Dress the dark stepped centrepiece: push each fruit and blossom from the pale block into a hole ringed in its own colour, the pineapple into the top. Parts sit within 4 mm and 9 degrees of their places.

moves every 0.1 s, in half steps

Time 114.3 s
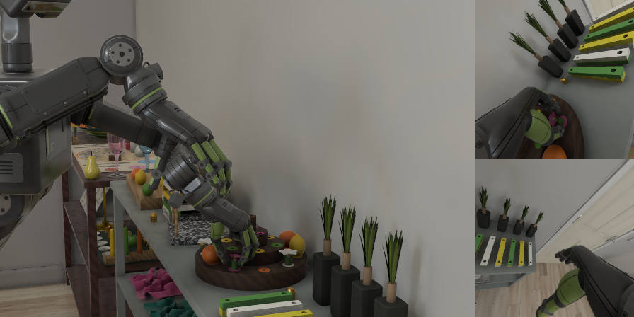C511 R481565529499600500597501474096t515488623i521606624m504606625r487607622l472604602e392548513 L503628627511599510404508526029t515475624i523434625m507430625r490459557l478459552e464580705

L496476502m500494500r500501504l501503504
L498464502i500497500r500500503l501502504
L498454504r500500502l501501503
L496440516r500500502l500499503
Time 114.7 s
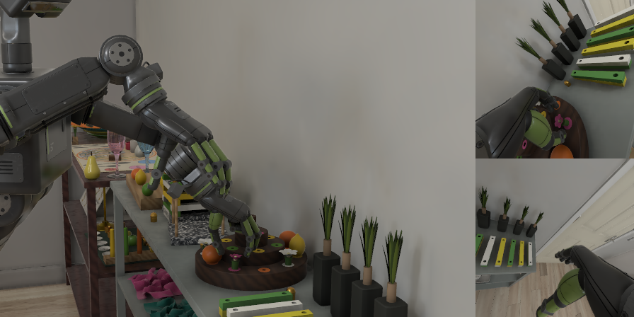C511 R481565529499600500597501474096t515488623i521606624m504606625r487607622l472604602e392548513 L502621627511599510404508526044t515483624i523423625m507424625r490460562l478461557e465577705

L493434532502500502500r500500502l500500502
L487432556504500502500r500500502e509458544
L483434578504500502500r500500502e503460564
L478438592504500502500r500500502
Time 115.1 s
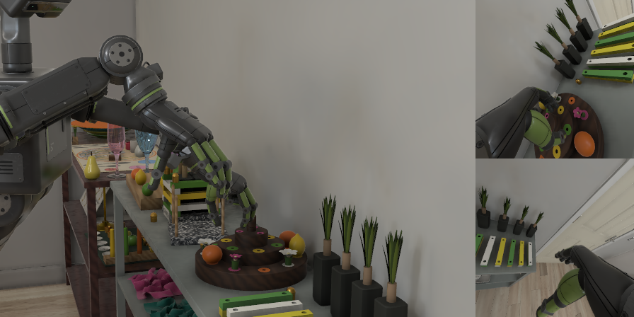C511 R481565529499600500597501474096t515488623i521606624m504606625r487607622l472604602e392548513 L500607637510599512404507526044t515483624i523424625m507424625r490460565l478461559e466570715

L476446598504500504500
L476454598504500504500l501500500
L476456600504500502500
L476458602506500502500e469468583
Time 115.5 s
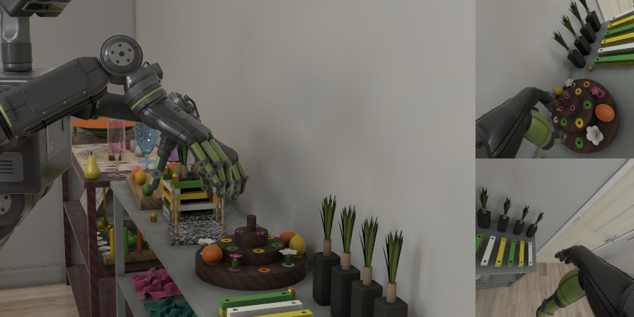C511 R481565529499600500597501474096t515488623i521606624m504606625r487607622l472604602e392548513 L495597658509599514404505526044t515483624i523424625m507424625r490460566l479461559e461565733

L476462602506500504500
L476462604
L474466602504500504500
L474468604
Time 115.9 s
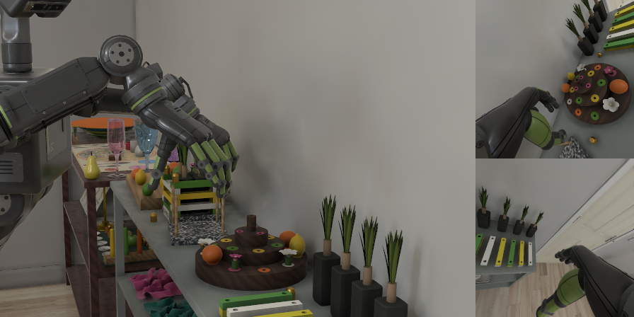C511 R481565529499600500597501474096t515488623i521606624m504606625r487607622l472604602e392548513 L490590677507598517404503526044t515483624i523424625m507424625r490460566l479461559e450559752

L474468604504498502500
L474468604504498502500
L474468604506500502500
L472470602504500502500
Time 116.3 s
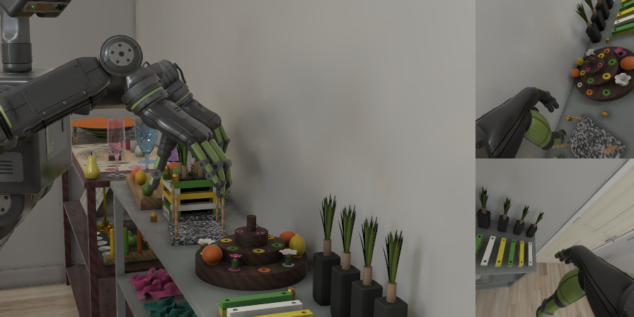C511 R481565529499600500597501474096t515488623i521606624m504606625r487607622l472604602e392548513 L484583702505598521403500526044t515483624i523424625m507424625r490460566l479461559e432555769

L472472604504500504500
L472472606504500504500
L472472604504500502500
L470474604504498502500
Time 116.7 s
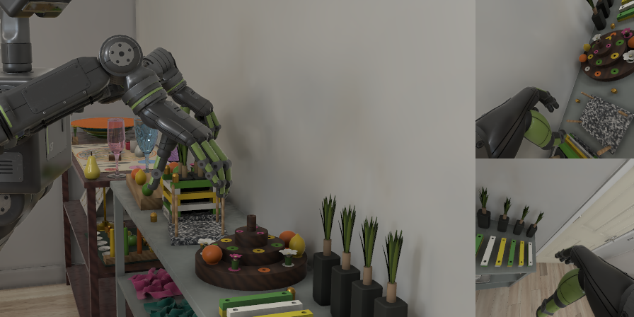C511 R481565529499600500597501474096t515488623i521606624m504606625r487607622l472604602e392548513 L478577724504597523403497526044t515483624i523424625m507424625r490460566l479461559e409549779

L468476605504498502500
L468476601504500502500
L468476603504500502500e406488502
L466478601504500502500
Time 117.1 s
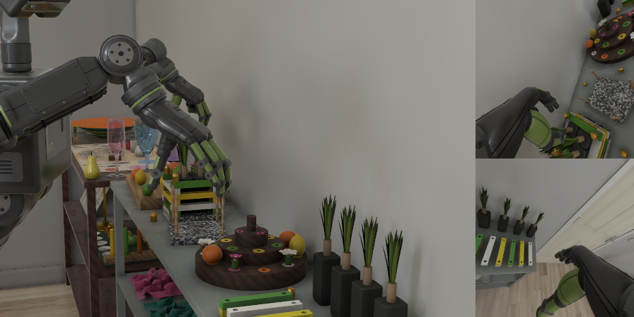C511 R481565529499600500597501474096t515488623i521606624m504606625r487607622l472604602e392548513 L471572746502597526403495525044t515483624i523424625m507424625r490460566l479461559e386545781

L462480603504500502500
L460484601504500502500
L458490599504500502500
L454498599504500502500e442504485
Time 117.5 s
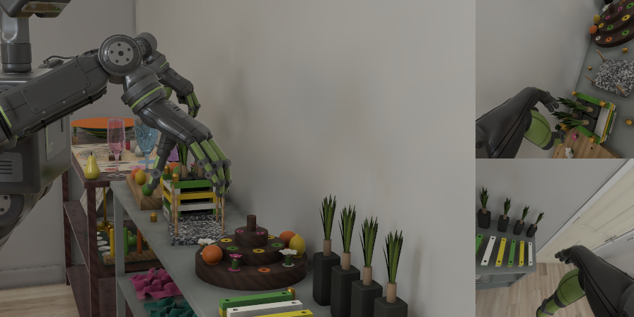C511 R481565529499600500597501474096t515488623i521606624m504606625r487607622l472604602e392548513 L462569768501596528403493525044t515483624i523424625m507424625r490460566l479461559e370543778

L452506597504500502500e444506483
L450516595504500502500e446502481
L448526593506498502500e452506481
L450532589506500502500
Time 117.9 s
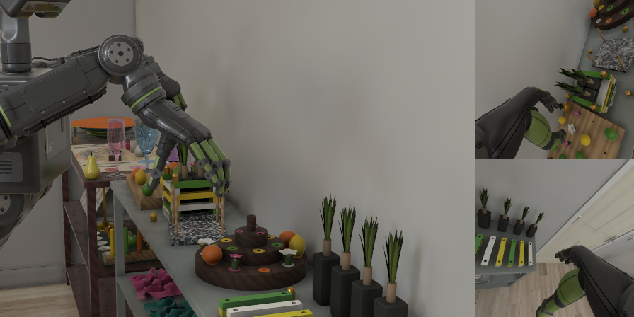C511 R481565529499600500597501474096t515488623i521606624m504606625r487607622l472604602e392548513 L451572789499595531403491524044t515483624i523424625m507424625r490460566l479461559e358545774

L452538587504500502500
L454544587504500502500
L456546587504500502500
L458548587506500502500
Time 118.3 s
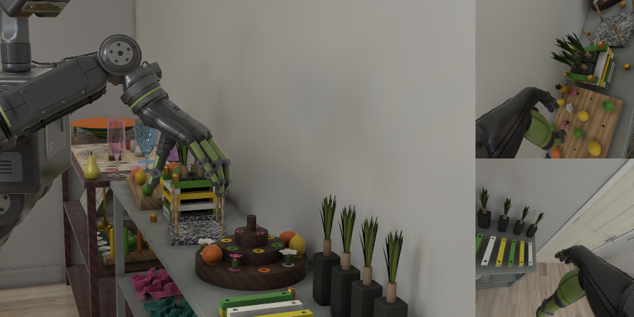C511 R481565529499600500597501474096t515488623i521606624m504606625r487607622l472604602e392548513 L442580805498595533404490524044t515483624i523424625m507424625r490460566l479461559e353546771

L459550585506500502500
L459554581504500504500
L461558583504500504500
L463560579504500502500e518526508
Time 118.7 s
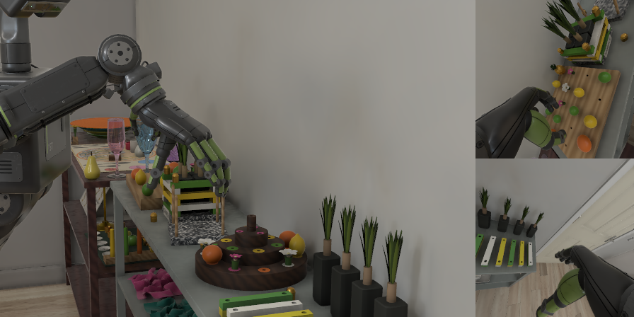C511 R481565529499600500597501474096t515488623i521606624m504606625r487607622l472604602e392548513 L431594826496593535404487524044t515483624i523424625m507424625r490460566l479461559e354549772

L465562577506498502500
L469564567
L473564556504500502500
L481558538
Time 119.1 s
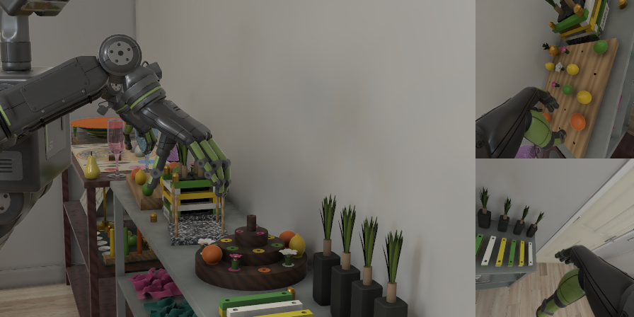C511 R481565529499600500597501474096t515488623i521606624m504606625r487607622l472604602e392547513 L424608841495593537404485523044t515483624i523424625m507424625r490460566l479461559e359554774

L490550522
L496536508
L500526500
L502516498
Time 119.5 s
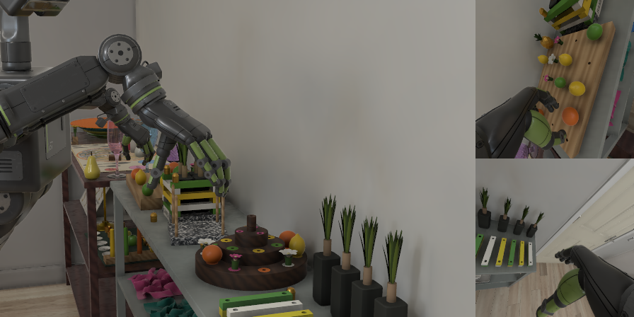C511 R481565529499600500597501474096t515488623i521606624m504606625r487607622l472604602e392547513 L423617844494592538404485523044t515483624i523424625m507424625r490460566l479461559e361557775

L502510498
hold
hold
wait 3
L502498496
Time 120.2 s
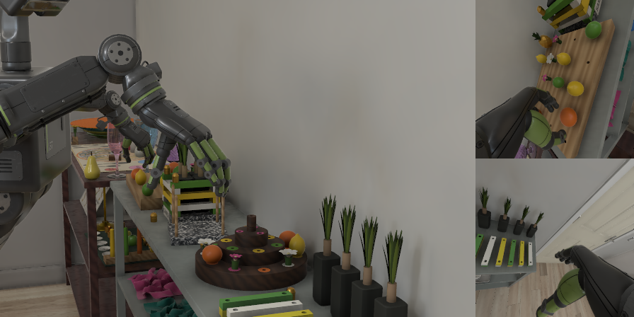C511 R481565529499600500597501474096t515488623i521606624m504606625r487607622l472604602e392547513 L423619844494592538404485523044t515483624i523424625m507424625r490460566l479461559e361558775

hold
hold
hold
L500508498t500504500i500496500m500496500
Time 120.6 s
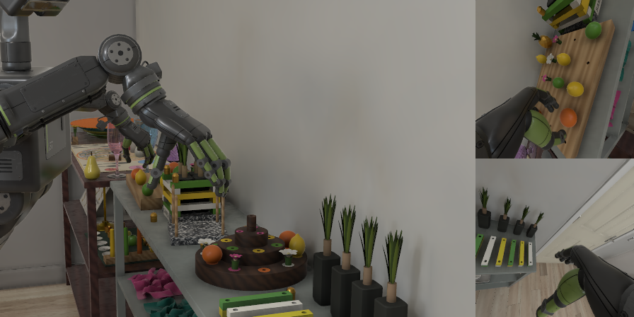C511 R481565529499600500597501474096t515488623i521606624m504606625r487607622l472604602e392547513 L423619844494592538404485523044t515483624i523424625m507424625r490460566l479461559e361558775

L500518500
L502526500
L502530500
L500526500
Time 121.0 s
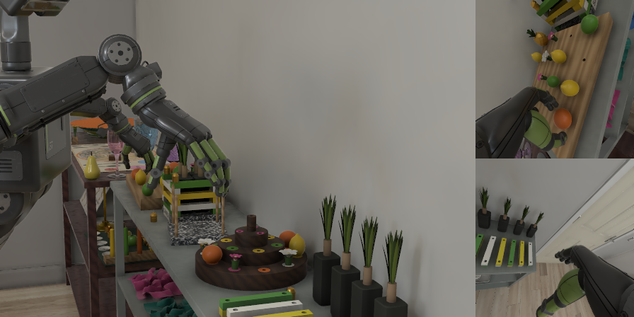C511 R481565529499600500597501474096t515488623i521606624m504606625r487607622l472604602e392547513 L423625844494592538404485523052t515486624i523420625m507420625r490460566l479461559e362560775

L500518498
L502508498
L500504500
L500500500
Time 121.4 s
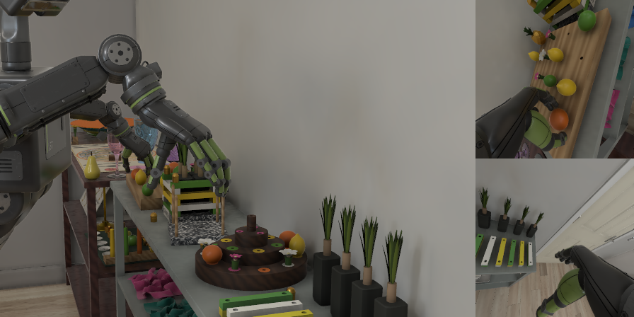C511 R481565529499600500597501474096t515488623i521606624m504606625r487607622l472604602e392547513 L423627844494592538404485523052t515486624i523420625m507420625r490460566l479461559e363561775

hold
hold
Lt500488500i500512500m499512500
L500498498500502500500
Lt500498500i500501500m500501500
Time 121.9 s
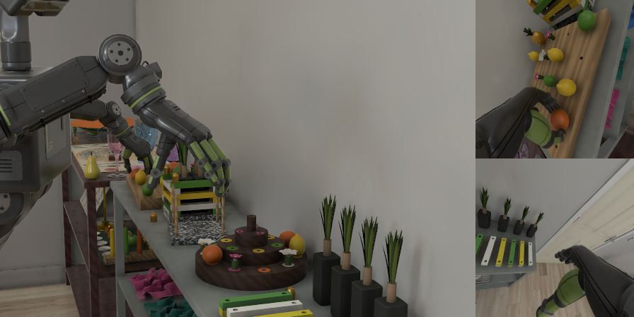C511 R481565529499600500597501474096t515488623i521606624m504606625r487607622l472604602e392547513 L423627844495592538404485524039t514481625i524427626m506428626r490460566l479461559e363561775

Lt501488498i499503499m500502498r500500499l500500499
Lt503472492i499511497m500510496r500500497l500500498
Lt505460485i498520495m499519493l500500497
Li498521494r500500497
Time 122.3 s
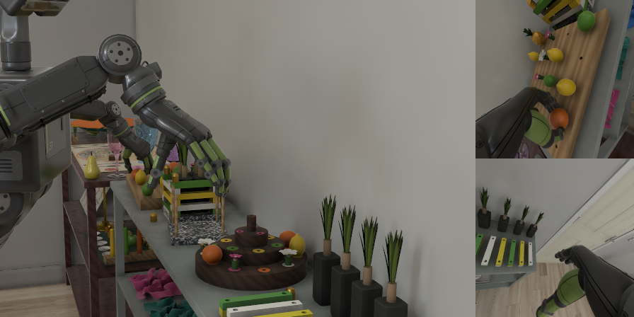C511 R481565529499600500597501474096t515488623i521606624m504606625r487607622l472604602e392547513 L423627844495592538404485524035t515477624i524426625m506427625r490460563l479461557e363561775

Lt504461485i497523494m500521493r500500497l501499498
L502498498m500520493r500500497l501499498
L502490500t504462485i498522494m500519493r500500497l501499498
L502482500t504465487i498518495m500516494r500500497l500500498
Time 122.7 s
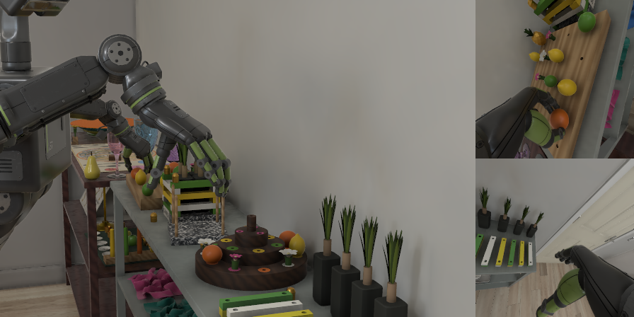C511 R481565529499600500597501474096t515488623i521606624m504606625r487607622l472604602e392547513 L423626844495592538404485524035t515478624i524428625m506429625r490460560l479460554e363561775

L502468498t503473492i498514497m500511497l500500498
L502456496t502479495i498510498m500508498r500499497l500500498
L508440490t501481495l500499498
L516428482t501482496i499510498m500508498
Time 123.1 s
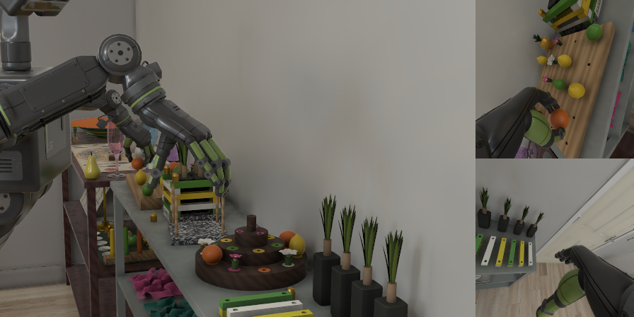C511 R481565529499600500597501474096t515488623i521606624m504606625r487607622l472604602e392547513 L424616843495592538404485524036t515478624i524427625m506428625r490459557l479459552e361558775

L527416468i499509498m500507498r500499499l500499499
L535408459t502480495i499510498m500508498r500498499
L543408453t502478494i499511498m500509497
L547410451t502474492i498513497m500511496
